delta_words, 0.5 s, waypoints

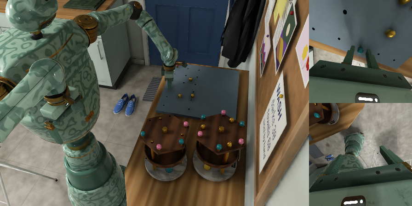R -292 597 503, 0 100 0, -41 0 -91, 110. L 39 968 1100, 0 100 0, -10 0 -99, 34. Base. Camera 1016, -4 71 70, 100 5 0

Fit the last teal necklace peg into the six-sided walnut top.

R right 0 tipaway 0 L left 1 down 8 tipaway 0 B500500500
